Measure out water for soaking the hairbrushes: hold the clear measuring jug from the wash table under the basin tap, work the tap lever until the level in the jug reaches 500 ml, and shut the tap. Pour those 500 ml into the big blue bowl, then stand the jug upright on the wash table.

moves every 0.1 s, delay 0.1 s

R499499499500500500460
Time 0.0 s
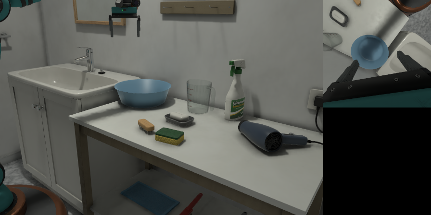C519 R457529585500600500400500491110

R502500497501501500460
R505502494502502499460
R514506489504505498460
R523510483506508497471
R534516476509512496500
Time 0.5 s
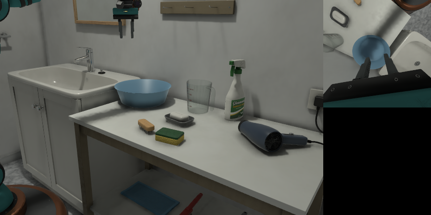C519 R461531582502600504400502496031

R543520469511515495500
R548523466513517495500
R551524465513517494500
R551525465514518494500
R551524464513518494500
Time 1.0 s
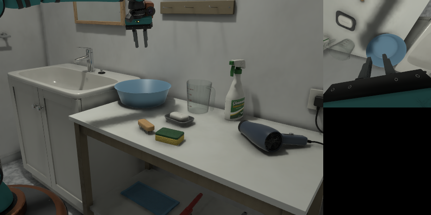C519 R481541569511597520402507520031

R551524463513518494500
R552524463513517494500
R552523464513517493500
R552523464513518493500
R552524464513518494500
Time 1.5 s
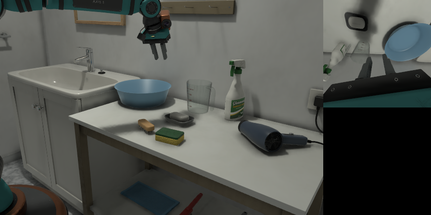C519 R503551554526591533411508546031

R552524464514518494500
R550526466513518494500
R547528469513518494500
R543533476513517494500
R540538482513517494500
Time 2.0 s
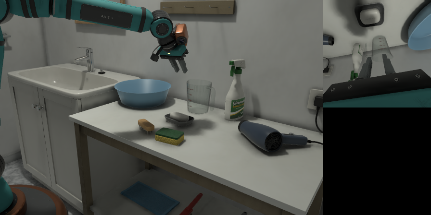C519 R522562542540582541425504566031

R533539489512516494500
R527538494510514495500
R518532498508511496500
R512523501505508497500
R506514501503505498500
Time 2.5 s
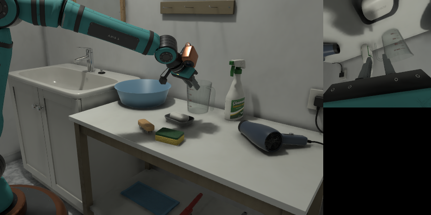C519 R535579538555572543441497581031

R502506501
hold
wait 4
R499498499
R499497499
hold
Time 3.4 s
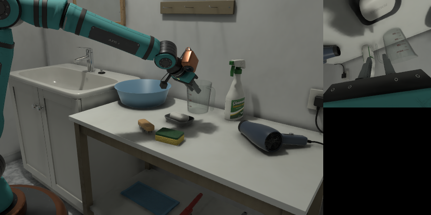C519 R536580539557571543443497582031

hold
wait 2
R502500501
R505503503
R513509508
R520514512
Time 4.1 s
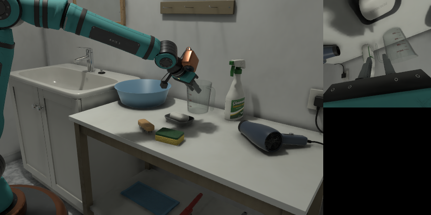C519 R537581540557571543442497582031

R528519518
R534523522
R535523524
R534520523
R528515519
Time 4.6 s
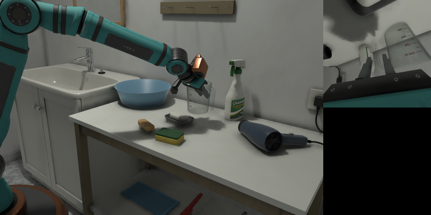C519 R550590548556571543442497582031

R522509515
R515505510
R510501507
R505500503
hold
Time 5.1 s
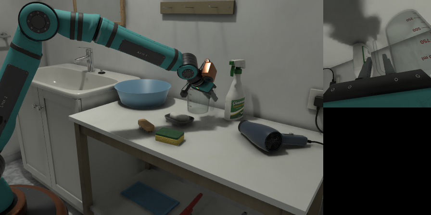C519 R558594554556571543443497582031

hold
R499498499500499500469
hold
hold
hold
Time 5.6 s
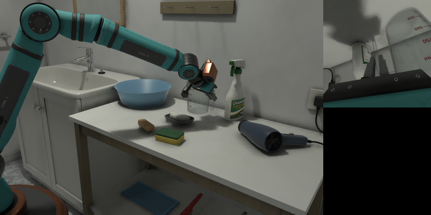C519 R559594554556571543442496581009

hold
hold
R499495499
R498490498
R496479497
R492468496501500500500
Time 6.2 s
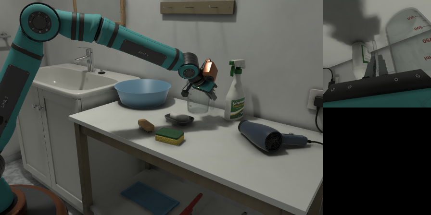C519 R558592554556571543442497581009

R483455494
R474446494
R465443496
R460448501501499500500
R455458508501497500500
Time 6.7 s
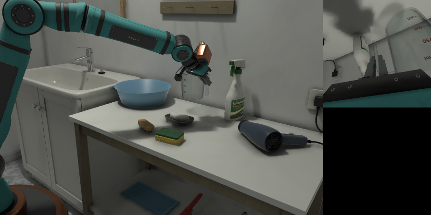C519 R548572552556570543442497581009

R451468515501496500500
R445480523500494501500
R441488529500493501500
R438494534500492501500
R437497535501492500500
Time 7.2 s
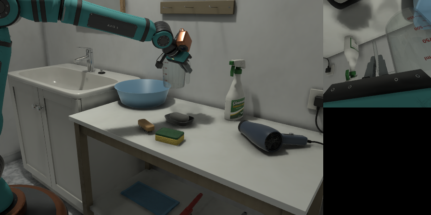C519 R528564561553571547436497577009

R436497535501492500500
R436497535501492500500
R436497535501491501500
R437498535501491501500
R437498535501491501500
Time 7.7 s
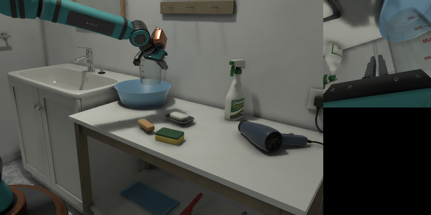C519 R498563578547570554427497568009

R436498535500491501500
R436497535500492501500
R436497535501492501500
R436497535501492501500
R436497535501491500500
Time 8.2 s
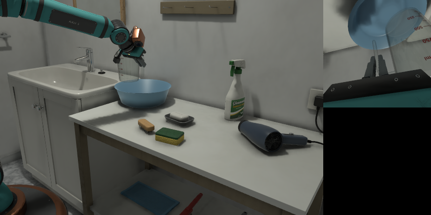C519 R472563593540571559419497559009

R436497536501491500500
R436497536501491500500
R436497536501491501500
R437497535500491501500
R441497532500492501500
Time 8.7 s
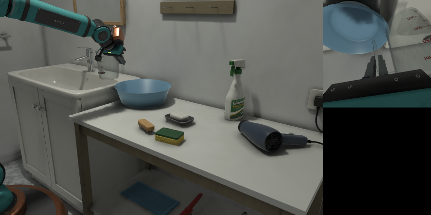C519 R445562609533570563413497548009

R448498528500493501500
R460498521501495501500
R473498514501496501500
R485497507
R493498503
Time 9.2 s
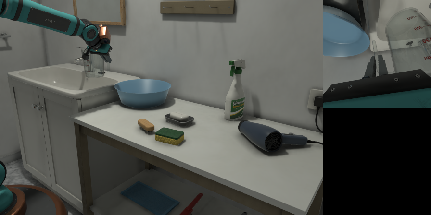C519 R429562617528571565409497542009

hold
hold
hold
R497501502
R494505506
R488514513
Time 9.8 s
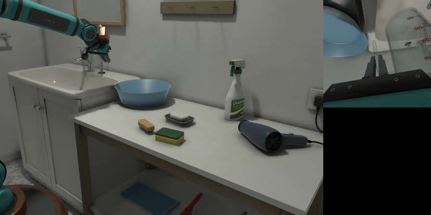C519 R428563619527571565409496542009

R482522520
R476531528
R472537533
R470541536
R469541537
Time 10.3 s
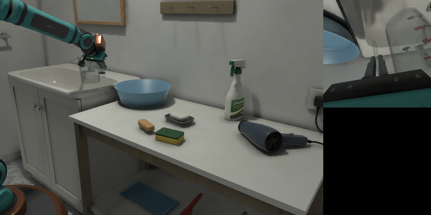C519 R419577630528571565409497542009

R468542537
R468541537
R468538538
R467534538
R466527539502499500500
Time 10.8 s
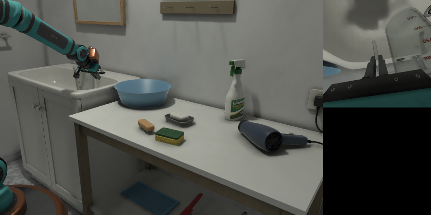C519 R406594647528571565409497542009

R465520539502499499500
R464514539502500499500
R463510540503500499500
R463508540503500499500
R464507539503500499500
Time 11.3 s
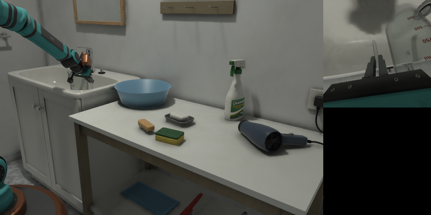C519 R392602664529568567409498542009

R469508534
R476510527502499499500
R485510518
R491510510
R495508504
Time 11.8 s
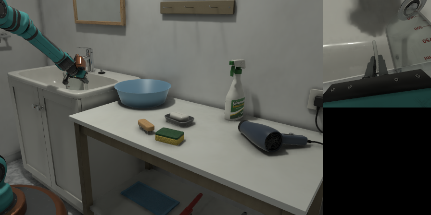C519 R383606675530567568409498541009

R497505501
hold
R499500500500501500521
hold
hold
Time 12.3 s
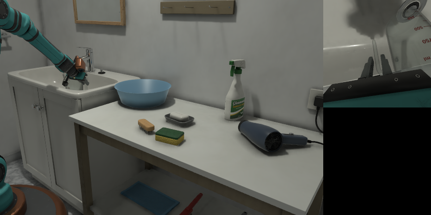C519 R382608676530567568409498542030

hold
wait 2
R498498496
R496497492
R493494484
R491488479
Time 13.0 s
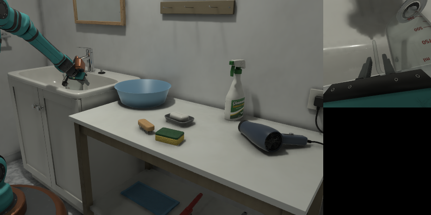C519 R381608675530567568409498542030

R491471479499502501500
R492456483497504502526
R492443490495506502500
R491439497495506503500
R488438505495507503500
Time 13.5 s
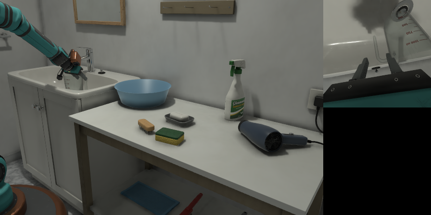C519 R378593668532569565411498546056

R486440513495507503500
R482441520495507502500
R481443525495507502500
R479444528495507502500
R480447530495507503500
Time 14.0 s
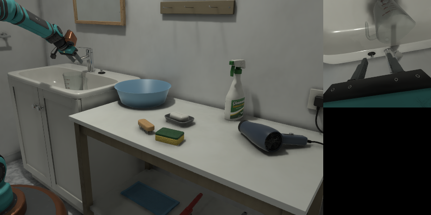C519 R372568675535575556417499555056

R484453532495506503500
R490461533496506502500
R497471533497505502500
R502481531498504501500
R504489524
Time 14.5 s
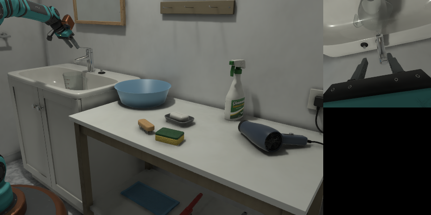C519 R367552689537580547422500562056

R505495517499501500500
hold
R501498503
hold
hold
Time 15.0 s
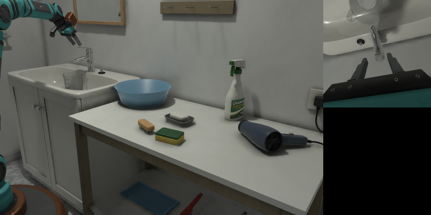C519 R368550695537581545423500563056

hold
R501501501
R502504503
R505510506
R507515509500501500500
R509519511
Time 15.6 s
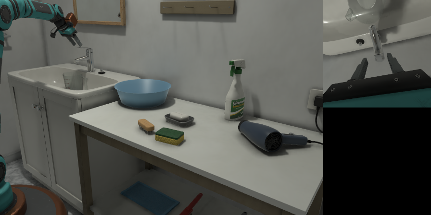C519 R369552697537581545423500563056

R509519512
R508516510
R506510507
R503504503
hold
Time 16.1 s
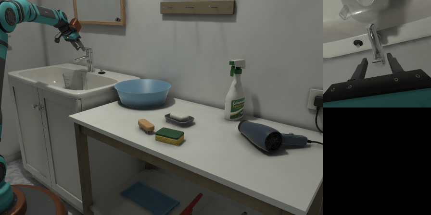C519 R373559701538581545423500564056

hold
R499499499500500500460
R499499499500500500460
R499499499500500500460
R500499499500500500477
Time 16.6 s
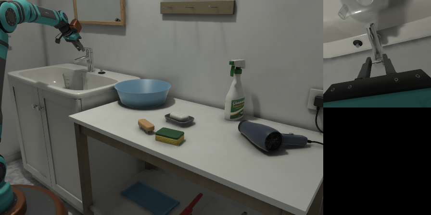C519 R373560701538581545423500564022

hold
hold
R500497499498500502500
R500495499495500505500
R501492500491500508500
R502490500488500510500
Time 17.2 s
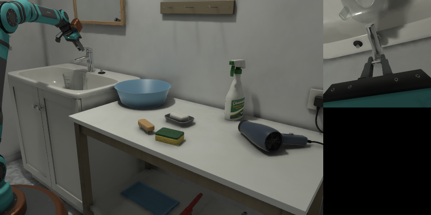C519 R373559702535584542423500564022

R502488501486500512500
R503488502485500512500
R503488502487500511500
R503491502490500508500
R502493501494500505500
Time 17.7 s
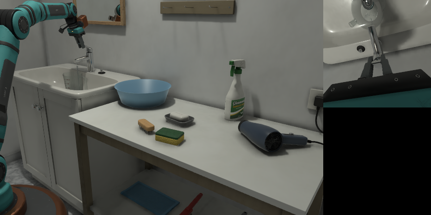C519 R374555702518596522423500564022

hold
hold
hold
hold
hold
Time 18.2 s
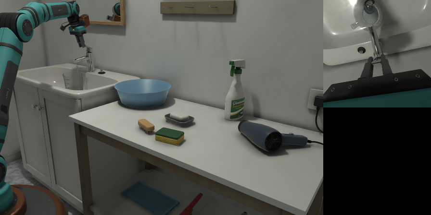C519 R374554703516597519423500564022

hold
hold
hold
hold
hold
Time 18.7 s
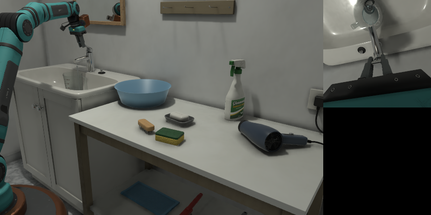C519 R374554703516597519423500564022

hold
hold
hold
hold
hold
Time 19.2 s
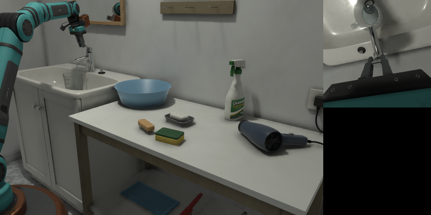C519 R374554703516597519423500564022

hold
hold
hold
hold
hold
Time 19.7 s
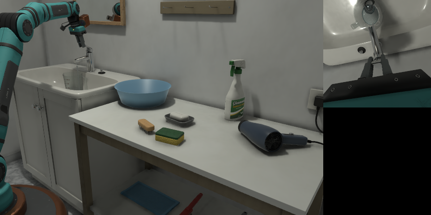C519 R374554703516597519423500564022

hold
hold
hold
hold
hold
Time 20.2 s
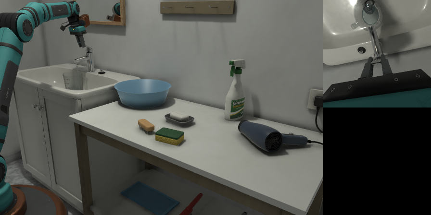C519 R374554703516597519423500564022

hold
hold
hold
hold
hold
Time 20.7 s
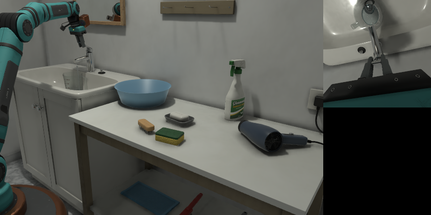C519 R374554703516597519423500564022

hold
hold
hold
hold
hold
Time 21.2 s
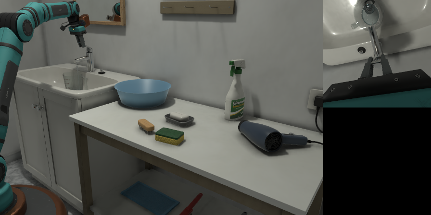C519 R374554703516597519423500564022

hold
hold
hold
hold
hold
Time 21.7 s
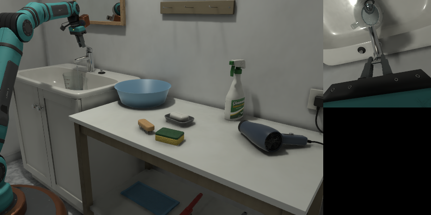C519 R374554703516597519423500564022

hold
hold
hold
hold
hold
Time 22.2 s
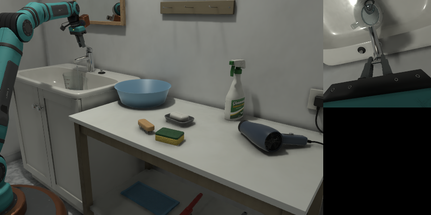C519 R374554703516597519423500564022

hold
hold
hold
hold
hold
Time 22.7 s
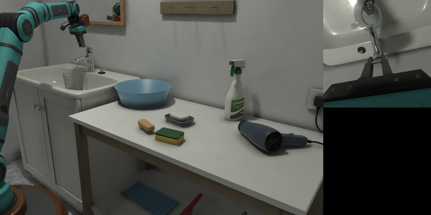C519 R374554703516597519423500564022

hold
hold
hold
hold
hold
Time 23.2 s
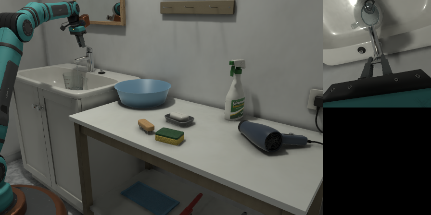C519 R374554703516597519423500564022

hold
hold
hold
hold
hold
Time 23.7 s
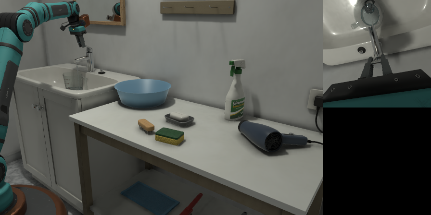C519 R374554703516597519423500564022

hold
hold
hold
hold
hold
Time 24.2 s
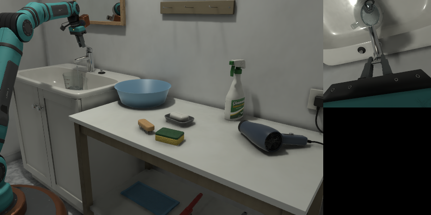C519 R374554703516597519423500564022

hold
hold
hold
hold
hold
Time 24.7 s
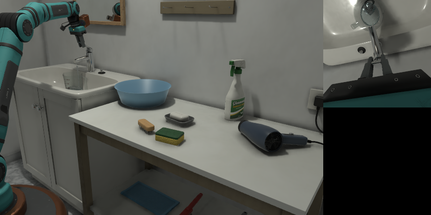C519 R374554703516597519423500564022

hold
hold
hold
hold
hold
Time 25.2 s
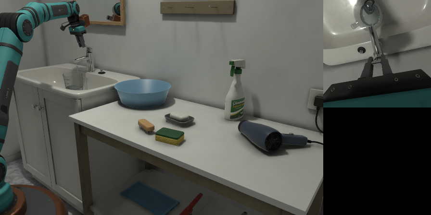C519 R374554703516597519423500564022

hold
hold
hold
R500501498506500495500
R499505497511500491500
